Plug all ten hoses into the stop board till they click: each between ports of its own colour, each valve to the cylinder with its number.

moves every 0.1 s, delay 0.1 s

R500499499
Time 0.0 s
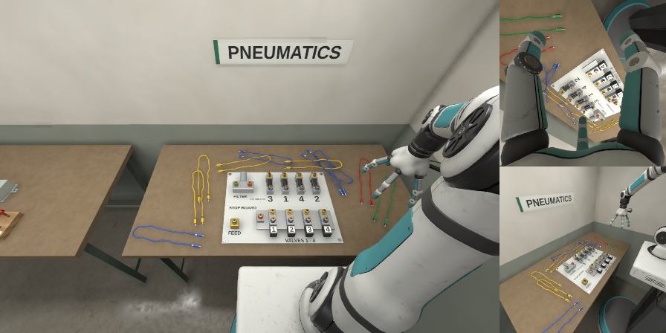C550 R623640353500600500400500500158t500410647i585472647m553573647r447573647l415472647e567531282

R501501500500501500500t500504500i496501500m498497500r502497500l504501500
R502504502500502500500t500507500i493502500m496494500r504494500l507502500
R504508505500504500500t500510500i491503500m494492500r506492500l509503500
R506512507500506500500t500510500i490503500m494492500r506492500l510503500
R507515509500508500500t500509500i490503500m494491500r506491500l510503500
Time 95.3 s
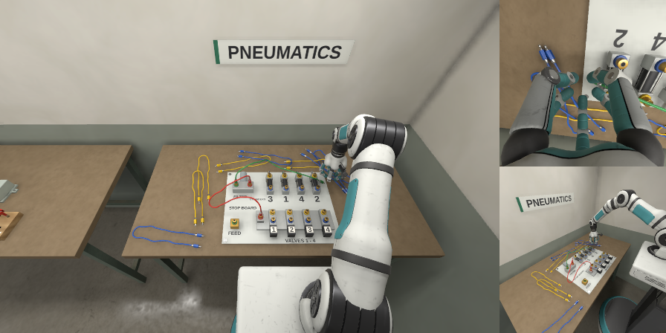C550 R606705408509599491436512576033t500476647i523492647m514520647r486520647l477493647e575579337

R499499499
hold
hold
hold
hold
R496498503500496500500
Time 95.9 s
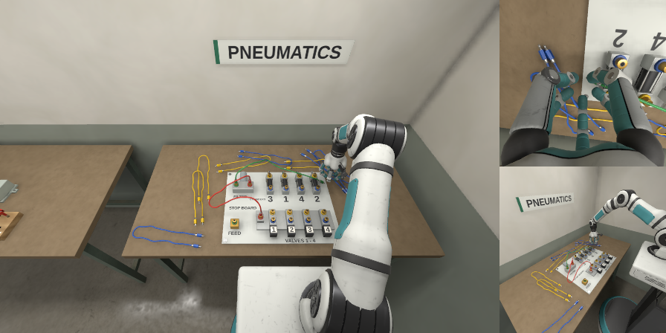C550 R605705408509599491436512576033t500476647i523492647m514520647r486520647l477493647e575579337

R492497508500491500500
R488497513500484500500
R486497516500479501500
R485496516500477501500
R486496515500477500500
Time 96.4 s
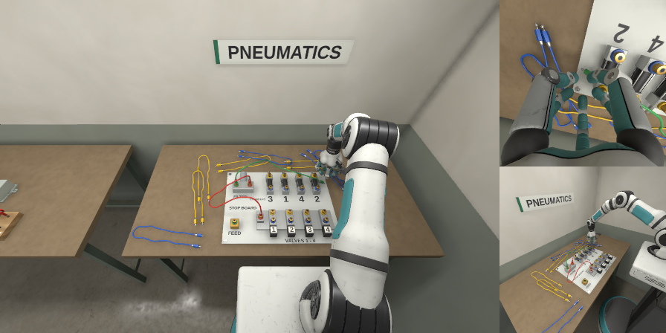C551 R600704415510599494418512556033t500476647i523492647m514520647r486520647l477493647e571581339

R489496512500483500500
R492497508500491500500
R497498504500496500500
R500499501500499500500
hold
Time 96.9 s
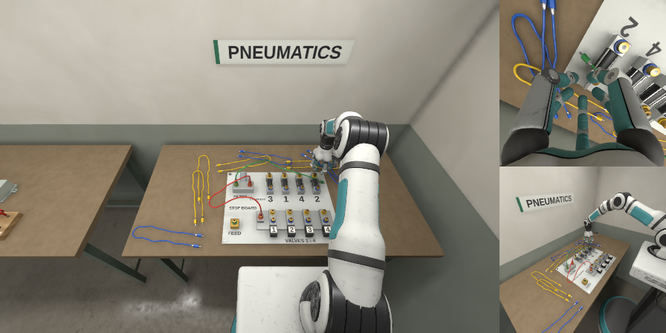C551 R595703420511599495407512536033t500476647i523492647m514520647r486520647l477493647e569583341

hold
hold
R504504495501497505500
R509510492501493510500
R513513490502489515500
R514514490503487518500
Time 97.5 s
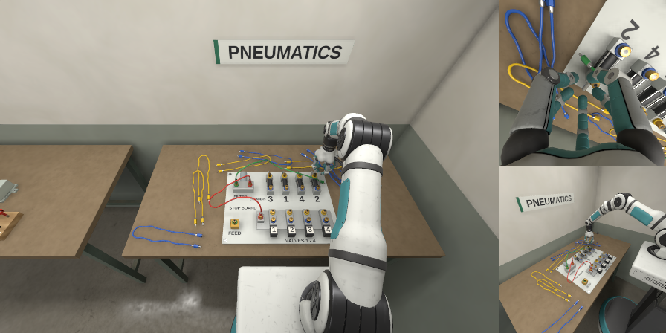C551 R597705419504600496405505531033t500476647i523492647m514520647r486520647l477493647e572584340

R514515490505486520500
R513517489506486519500
R510520490505490514500
R505523492503494508500
R499519495
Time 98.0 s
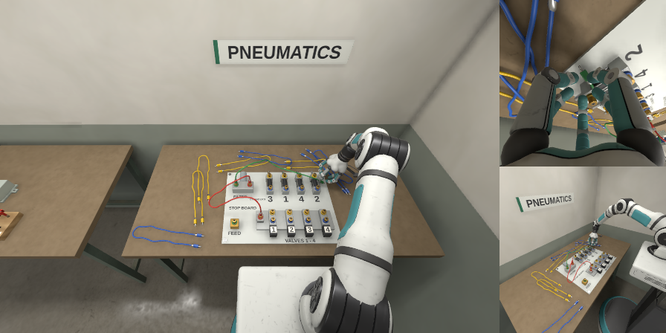C550 R603715414472596501404472507033t500476647i523492647m514520647r486520647l477493647e586594339

R496512498
R496507499
R496505499
R497503499
Rt500502500i498501500m499499500r501499500l502500500
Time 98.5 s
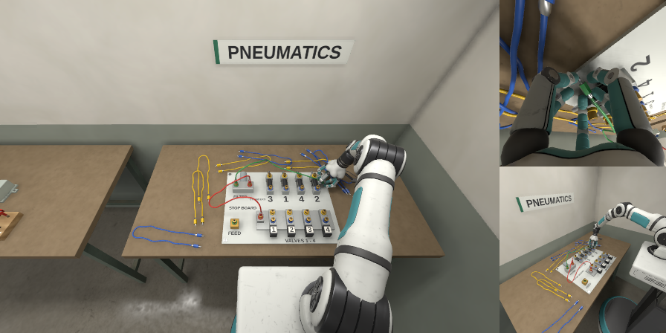C550 R602722413469595502405469505032t500476647i523492647m514520647r486519646l477493647e587599339

R499502499t500505500i495502500m497496500r502497501l505501500
hold
Rt500505500i495502500m500499500r503497501l505502500
Rt500505500i495502500m500501500r500502500l505502500
R499501498t500505500i495502500l505502500
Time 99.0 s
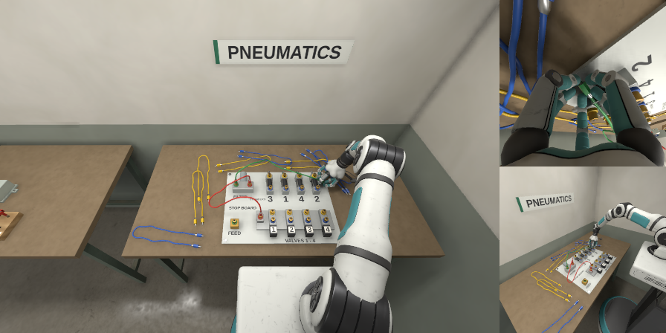C550 R602723413469595502405469505025t500481647i519494647m513518647r487516647l481494647e587599339

Rt500505500i494502500l505502500
Rt500506500i494502500l506502500
Rt500506499i494502499l506502499
Rt500500499i498500499l506502499
Rl506502499
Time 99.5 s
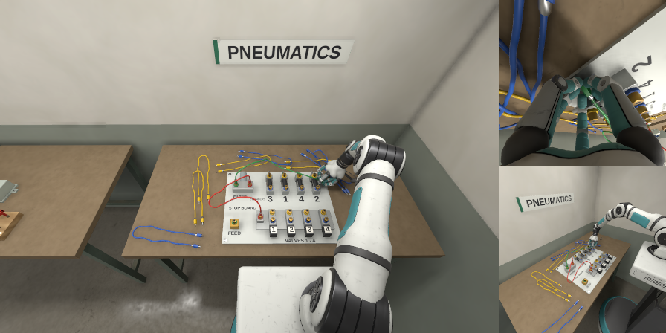C550 R602723413469595502405469505023t500488647i512497647m514519647r486517646l488496647e587599339

Rt500501499i497500499m498498499r501500500l503500499
Rt500506498i492502497m496494497r504497498l506501496
Rt500508497i490503495m494492495r506495496l508502494
Rm494493496r505495497l508502495
hold
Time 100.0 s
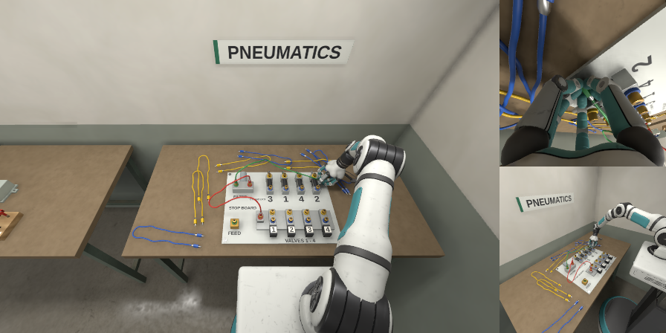C550 R602723413469595502405469505017t500489646i510498647m512515645r488515645l490498646e587599339

R499499499m497498499
R500497499
R501494499
R502492499m497498498
R502491499t500504498i491501495m496497498r504497498l509500495
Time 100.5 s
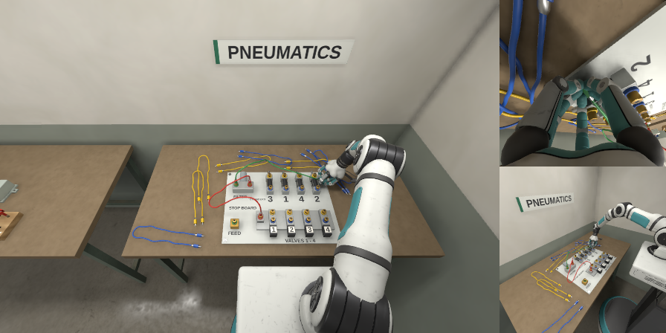C551 R602722413469595502405469505014t500491645i510499646m511514645r488513645l491499646e587599339

Rt500505497i490501494m495496497r505496497l510501494
Rt500506496i489501493m495495496r506495496l511501493
R500499499i488502493m494494496r506494496
Rt500506497
Rl511501494
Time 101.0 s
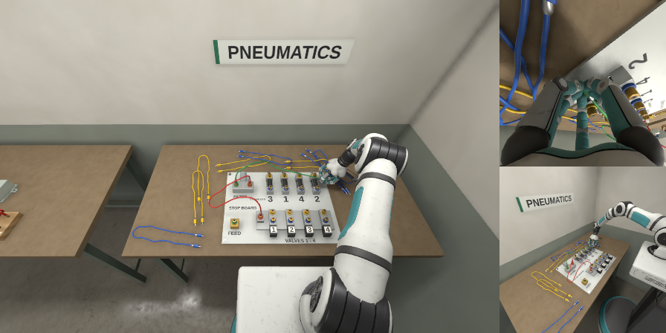C551 R602720413469595502405469505013t500492645i509499646m511513645r489513645l491500645e587597339

R499497499r506495496
R500491498
R500483497
R499475493
R497472487500501499500
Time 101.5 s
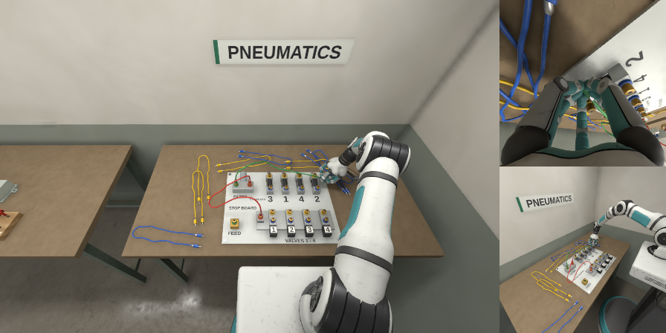C551 R602716412469595502405469505012t500492645i509500646m511513645r488513645l491500646e587594338

R494477478499502497500
R491486471499504495500
R488493468498506494500
R487498467498506493500
R487503467498506492500
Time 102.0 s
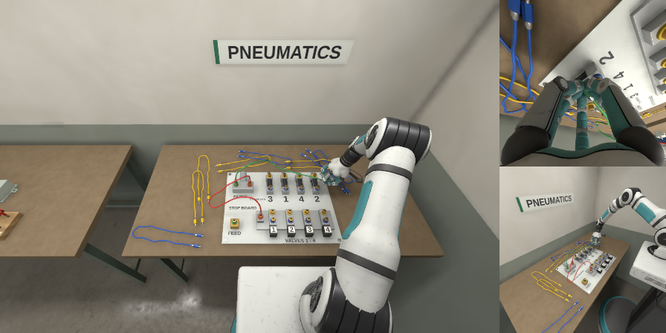C550 R598707399478597502403478513012t500492645i509500646m511513645r488513645l491500646e582572331

R488509469499507492500
R490517474499506492500
R491523479499505493500
R493527485499504496500
R495525490500502498500
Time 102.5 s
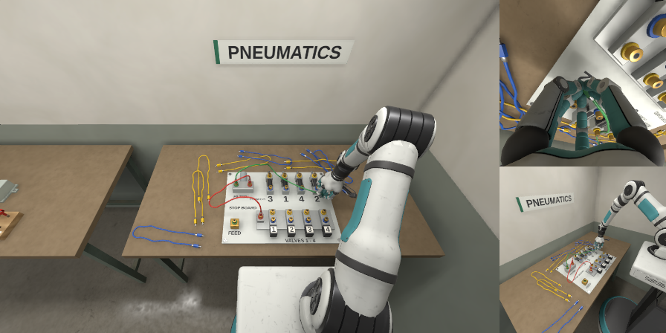C550 R593714385491600502403491523012t500492645i509500646m511513645r488513645l491500646e578568330

R497518494500501499500
R499511496
R500504498
hold
hold
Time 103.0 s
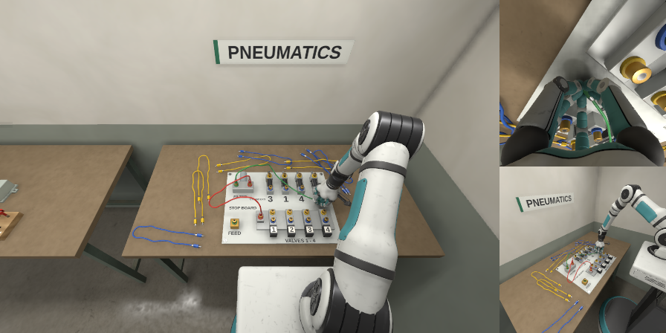C550 R592723382493600502404493525012t500492645i509500646m511513645r488513645l491500645e578573333

hold
hold
hold
hold
Rt500504497i490500494m495496496r505496496l510500494
Rt500497500i499498498m498500499r503500499l501497498
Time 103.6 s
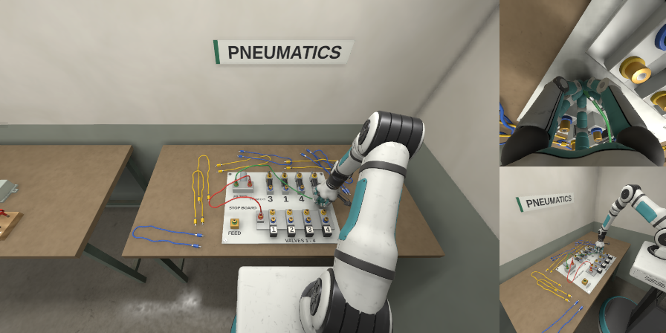C550 R592723382493600502404493525012t500492645i509500646m511513645r488513645l491500645e578573333

Rt500488501i509494500m502505501r499505501l490494500
Rt500485502i513493501m503507502r497507502l486493501
Ri513494502m503507503r497507503
Ri508497502m502504502r498505502
Rm501501501r499502501
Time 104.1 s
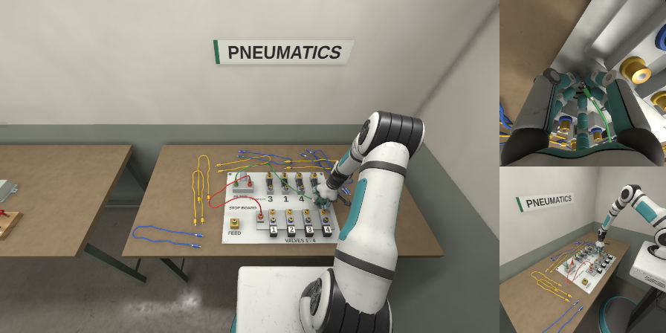C550 R592723382493600502404493525031t500477647i520494646m514519647r486519647l479493646e578573333

Ri504499501
R500496498i504499501
R500488498i505499501
R499479500500501498500i505499501
R496469504499503495500i502499500
R491467509497505492500i499500500
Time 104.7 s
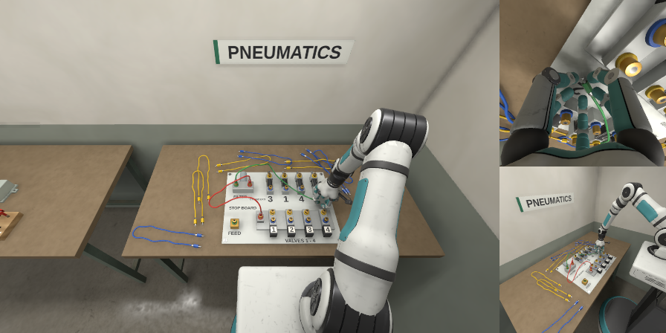C550 R592718382494600502404494526033t500476647i524492647m515520647r486520647l477493646e576569331

R486473514496507490500
R485482516497507490500
R488488513498505493500
R493493508498503496500
R497496503
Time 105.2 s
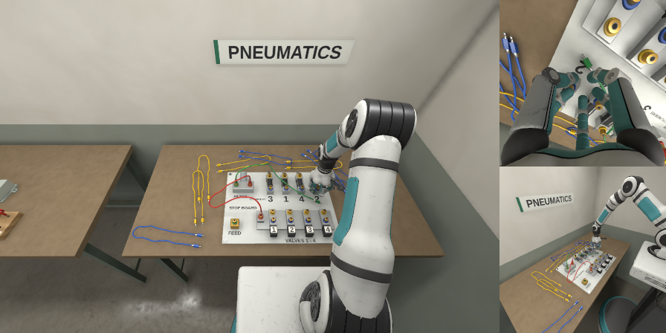C550 R586706389510599496407511536033t500476647i524492647m515520647r486520647l477493646e566563330

hold
hold
hold
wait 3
R501500499
hold
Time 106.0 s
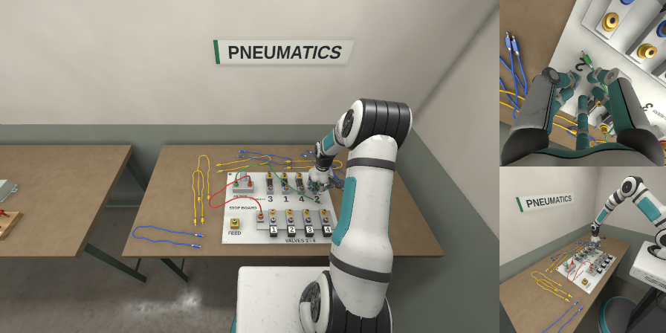C550 R585705390511599495408512537033t500476647i524492647m515520647r486520647l477493646e565563331

hold
hold
R502505495
R503513491501499500500
R504519488
R505522487
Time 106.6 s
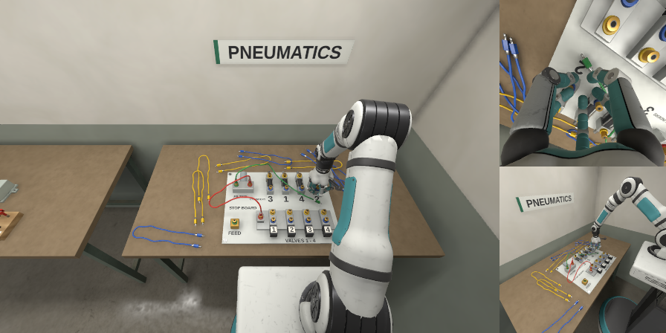C550 R586708388511599496408512537033t500476647i524492647m515520647r486520647l477493646e566564331

R504525488500499500500
R503525490
R502520494
R501513498
R500508499
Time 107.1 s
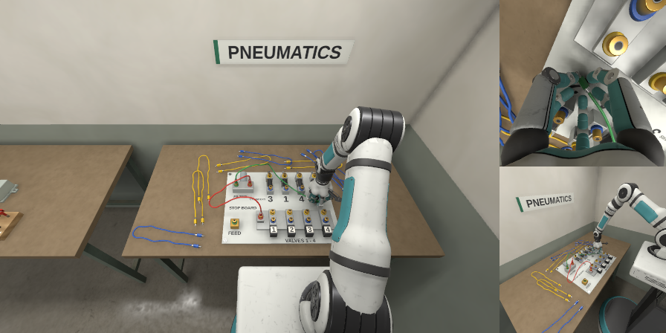C550 R588722383511599496407512535033t500476647i524492647m515520647r486520647l477493646e568572336

R500505499
R500503500
R501503500
Rm500501500
Rt500504500i496501500m497498500r502497500l502502501
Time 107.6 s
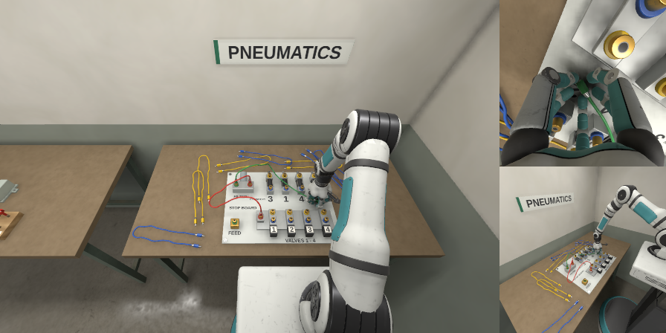C550 R588724384511599496407512536032t500476647i524492647m515519646r486519646l478492646e569573337

Rt500506500i495502500m497497500r503496500l503502501
Ri494502499l504502500
Rt500506500i494502500m497497501r502497501l505502500
R500502498t500506500i495502500m500501501r502497501l505502500
Rt500501499i495501500m500501500r499500500l505502500
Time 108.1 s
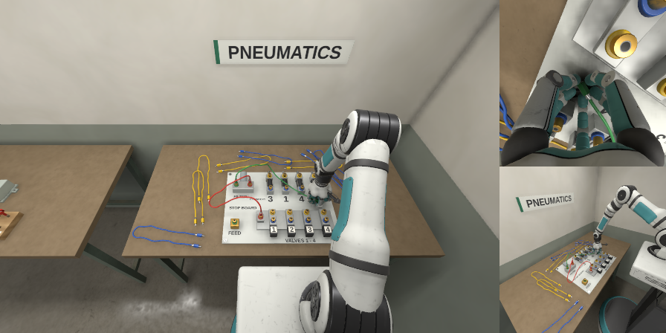C550 R588724384511599496407512536024t500480647i518494647m512516646r489516646l482494647e569574337

Ri494502500l505502500
Ri494502500l506502500
Ri499500499l506502499
Rt500503499i496501497m499499499r501499499l503501498
Rt500506498i491503495m496495497r504495497l507502495
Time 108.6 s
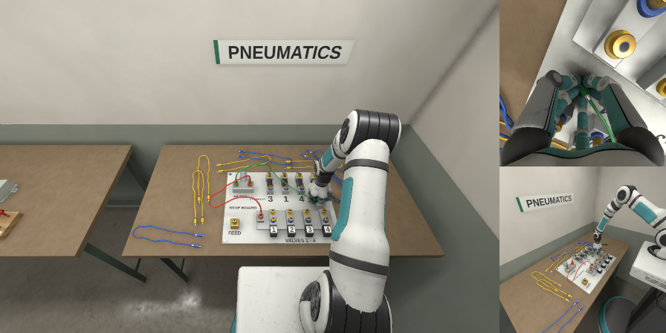C550 R588724384511599496407512536024t500481647i513496648m512516646r488516646l487496648e568573337

Rt500509496i487504493m493491495r507491495l511503492
R501500499t500509495i486504492m493490494r507490494l513504492
R500497499m493491495r507491495l512503493
R500494499r507494496
R500492499t500506497i486502493l511502494
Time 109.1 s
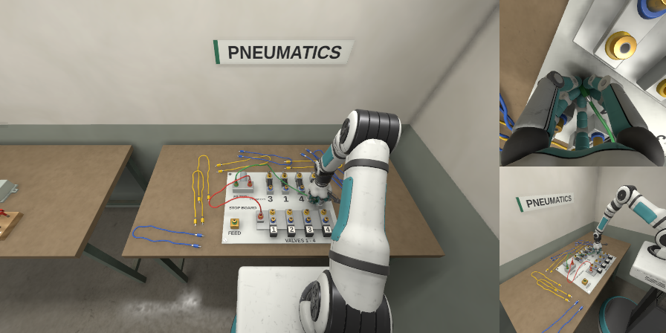C550 R588724384512599496407512536018t500484645i513497647m511514645r489513645l488497646e568573336

R500491499t500503498i490500495m495497497r505498497l508500496
R500491499
R500493499t500503499i489500495r506498498l509500496
hold
hold
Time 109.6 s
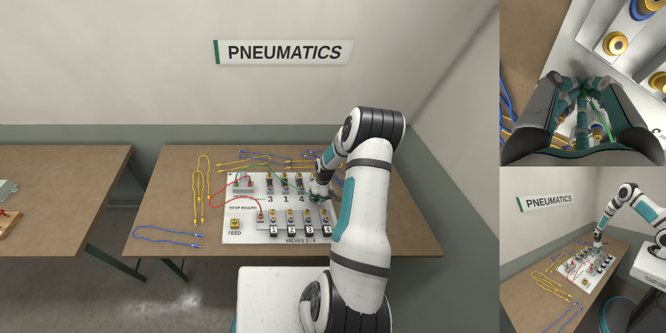C550 R588720384512599496407512536019t500484645i513497647m511514645r489513645l488497646e568570335

Rm494497497r506497497
Ri489500494
Rt500505497i487501493m492495496r508495496l511500494
R501498499t500511493i479504486m488488490r513489490l519502488
R501497499t500517489i471506478m483481483r518482483l527505480
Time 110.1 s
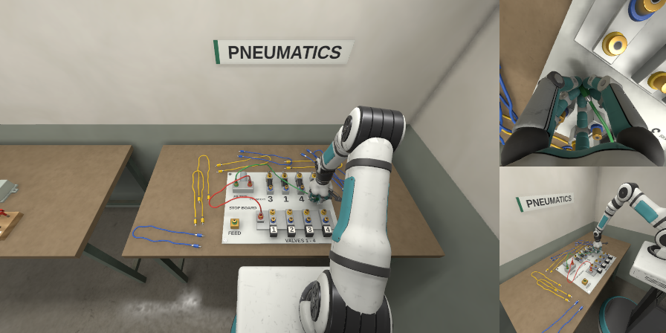C550 R588720384512599496407512536019t500484646i512497647m511514645r489513645l488497646e568570335

R500495499
R500494499m483483485
R500492499i476508481m486484486r515483485l524508482
R500489499t500510494i476508482
R500486500m486485487r514484486l523507483
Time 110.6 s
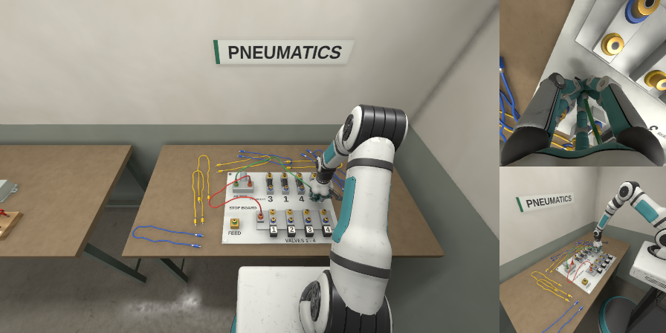C550 R588717383512599496407512536009t500491642i509497645m510510643r490510644l491497644e568568334

R501484499
R501485499r515484486
R500488499
R500493500m485486487
hold
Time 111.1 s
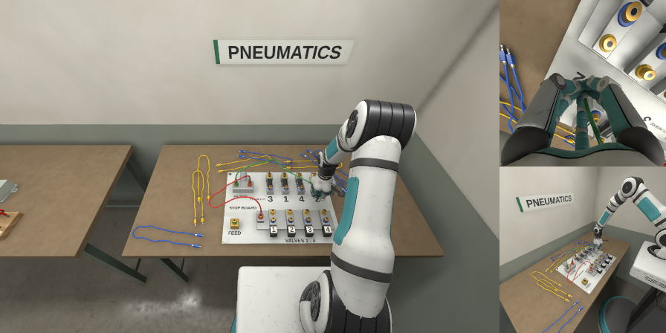C550 R588710384512599496407512536009t500491642i509497645m510510643r490510644l491497644e567563330

hold
hold
Rr515485486l524506483
R500495498t500507496i479506485m487488490r513488489l520505486
R498486498500498501500t500505497i481505488m489491492r512490491l518504488
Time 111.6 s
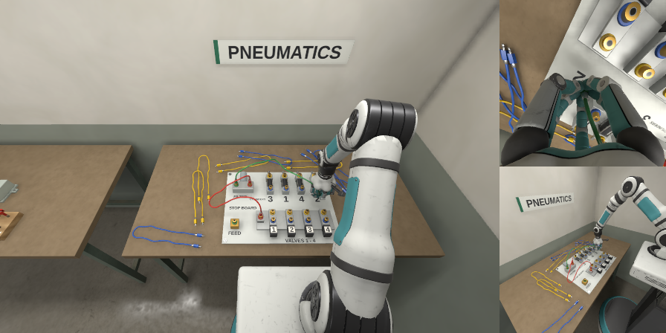C550 R588710384512599496407512536009t500491642i509497645m510510643r490510644l491497645e567563330

R496474498499495501500t500504498i483504489m490492493r511491492l516504490
R494459497498492501500t500503498i484504490m490493494r510493493l515503491
R492448496498490502500i485504490m491494494l514503491
R491444497498488502500i484505489m491492493r509491492l515505490
R491443497498486502500t500505497i483506489m490490492r510490492l516505489
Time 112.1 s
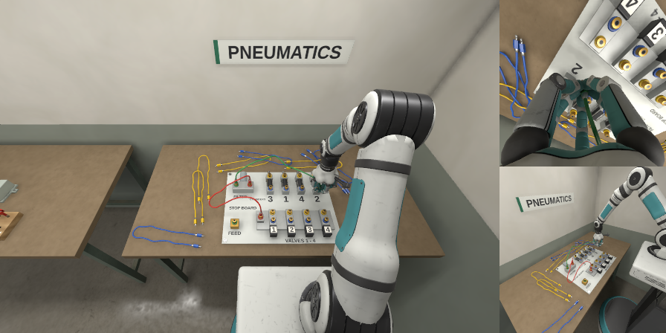C550 R585692383510599495404511525010t500490642i510497645m510511644r490511644l490497645e564552321

R491443497497484503500t500506496i482506487m489489491r511488490l518506488
R489444495497483503500i482506488r511489491
R484446495497483503500t500505497m490490492l517505489
R476451492497482503500
R466460489497481503500
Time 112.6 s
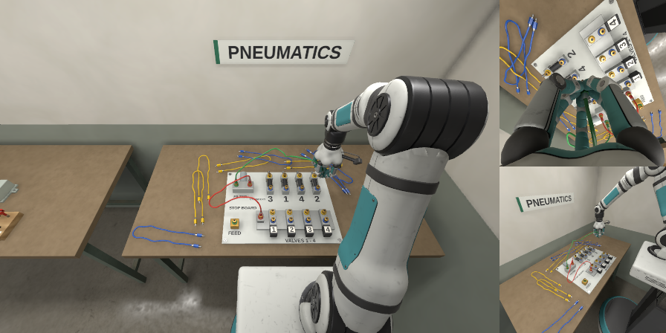C550 R578661381507600494400507494010t500491642i509497645m510510644r489510644l490497645e558539304

R456471486497480504500i483505488r511490491
R450484485497480504500
R447493484497480504500
R446498484497480505500
R446500483498479505500
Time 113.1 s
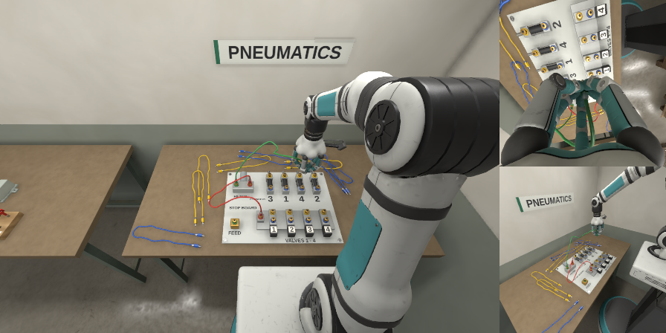C550 R553648374505599491410500457010t500491642i509497645m510510644r489510644l490497645e550533293

R446499483498479505500
R447499482498480505500
R447499483498481506500
R446500483499481506500i483505489
R447502483499481505500
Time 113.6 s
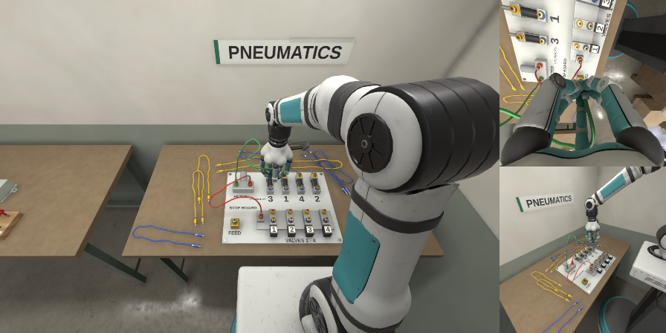C550 R523648365501599487434491426010t500491642i509497645m510510644r489510644l490497645e543531289

R449507483499482505500
R452518485499484505500
R460531488499485505500
R472543491499485505500
R483551494500486504500
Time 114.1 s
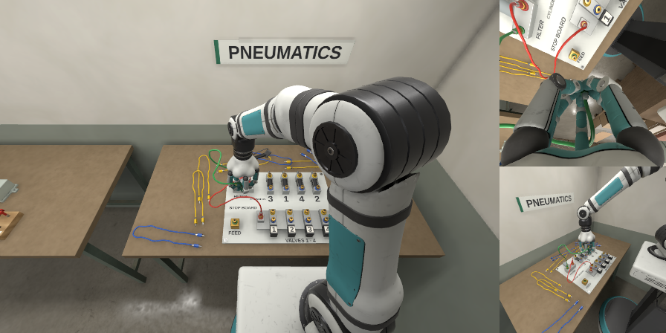C550 R495656357497599485463485408010t500491642i509497645m510510644r489510644l490497645e534534293

R490555496500489504500
R494556497500491504500
R496554498501494502500
R497549498501498501500
R497541498
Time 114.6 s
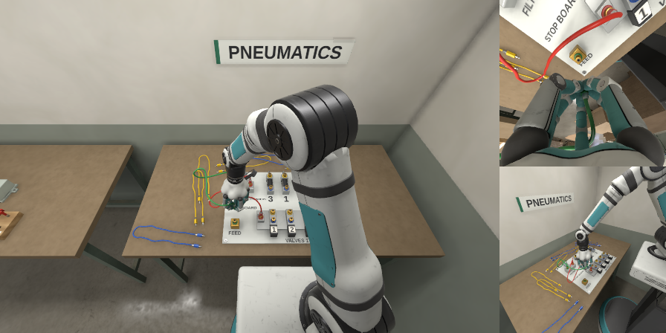C550 R488686354495599483483483403010t500491642i510497645m511510644r489510644l490497645e523546308

R498531498
R499520498
R500511498
hold
hold
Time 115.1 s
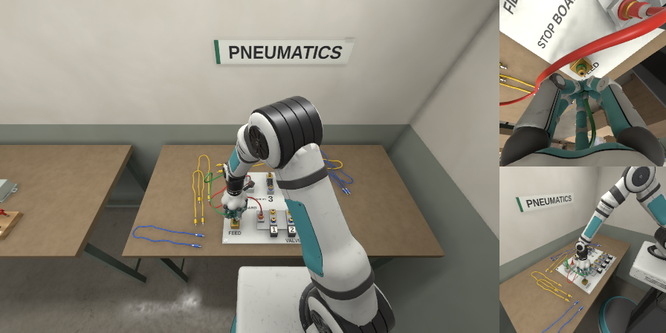C550 R487702354495599484483483403010t500491642i510497645m511510644r489510644l490497645e518554316

hold
R501499499
hold
hold
hold
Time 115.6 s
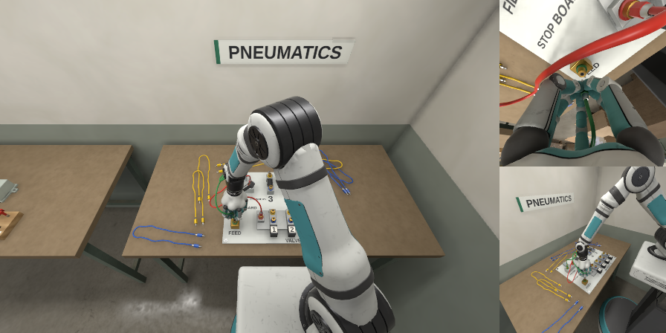C550 R487703354495599484483483403010t500491641i510497645m511510644r489510644l490497645e518555317

hold
R501502499502499500500t500507496i479506485m488487489r513487489l520506486
R501506500503499500500t500513491i471509476m482480481r519480480l528509477
R501508500503500500500t500514491i470509475m482479480r519479479l529509476
R501508499t500513491i470509474m482479479l530509475
R501506499
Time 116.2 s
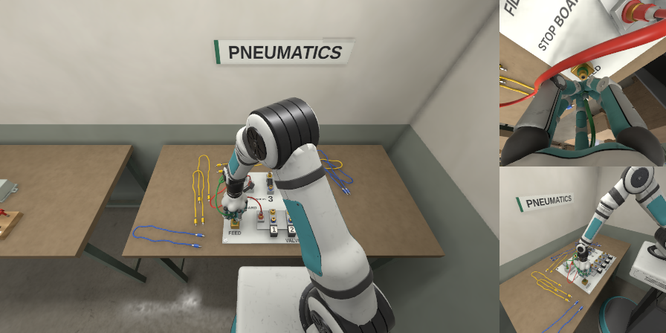C550 R487706354495599487484487402008t500493641i509498645m510510644r489510644l491497645e517556317

R502505499r520479479
R502504499
R501504499
R500503500
R500504500
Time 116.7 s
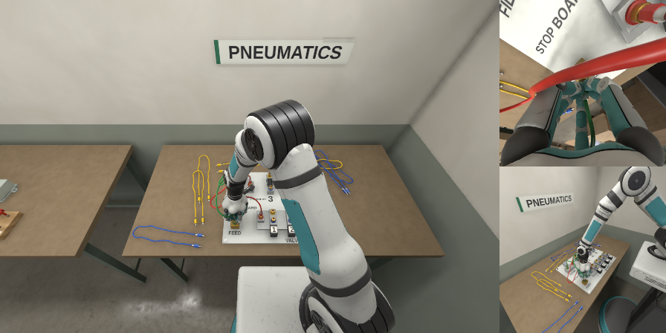C550 R487708354495599487484487402008t500493641i509498645m510510644r489510644l491498645e516558319

hold
hold
hold
R501504499t500516488i465510468m479475474r522475473l534510469
R501508499t500524479i458513452m474468459r527468458l542513453
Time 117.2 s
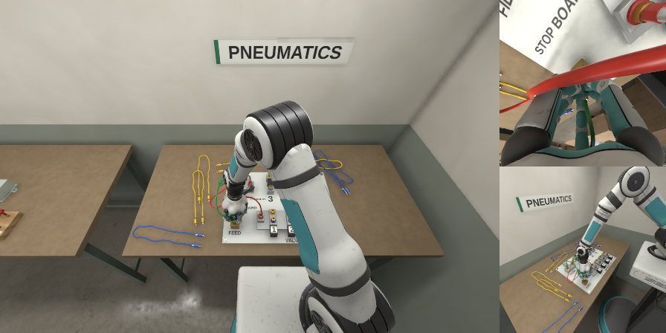C550 R487709354495599487484486402008t500493641i509498645m510510643r489510644l491498645e516558319

R501510499t500524478i457513450m474467457r528467456l542513451
R500512498t500524478i457512450l542512450
R500514498r528467456
R501512498l542512451
R500514497
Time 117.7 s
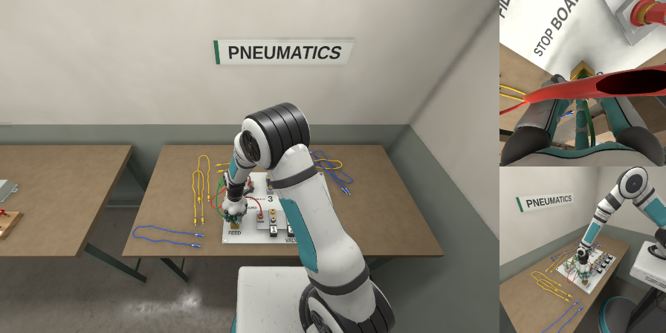C550 R486712355495599487484487402006t500495640i509499644m510510643r489509643l491498644e515560321

R500515497
hold
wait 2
R501508498
R501502499
R501499499
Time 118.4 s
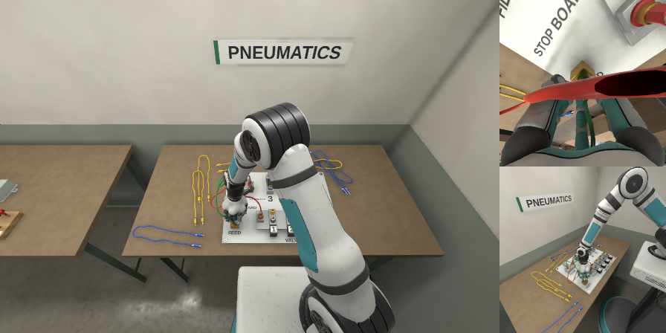C550 R486711355495599487484486402006t500495640i509499644m510510643r489509643l491498644e515560321

R501497499
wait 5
R501498499t500520483i461511458m476470465r526470464l539511459
R501499499500500500500t500517486i463511464m478473470r524473469l536511464
Rt500510492i472508476m482479480r519479479l527508476
Rt500495502i494500494m494495496r507495495l506501494
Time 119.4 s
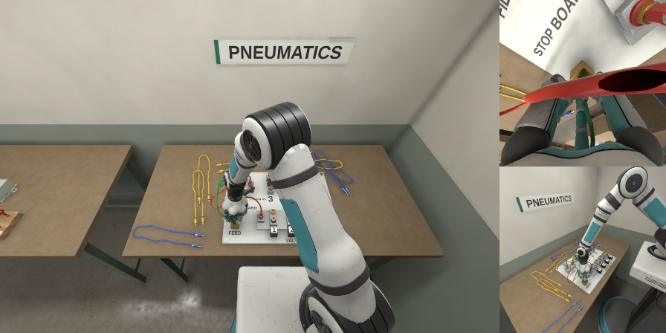C550 R487711354495599487484486402007t500494640i509499644m510510643r489509644l491498644e516559320

Rt500484506i511495501m503507502r498508502l489496501
Rt500484506i514494502m504510503r497510503l486495502
Rm504511503r497511503
Ri507498502m503507503r497509503l493498502
Rm501502501r498507502
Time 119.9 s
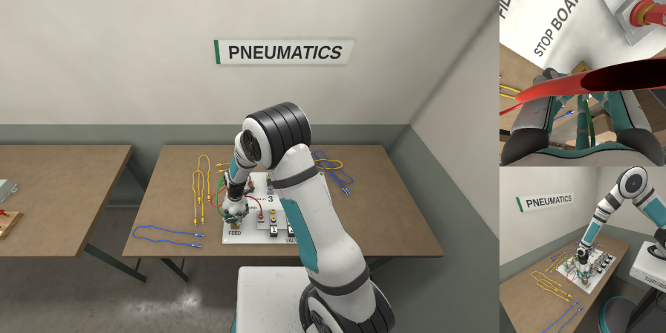C550 R487711354495599487484486402032t500477646i522493646m514520646r486520647l478493646e516559320

R501497499t500497500i502500500m501500500r498506501l498499500
R501490500t500494500i505498500m502502500r496507500l495498500
R502482503t500491500i508497500m505506500r494509499l492497500
R503471508r494508499
R504463512r495506499
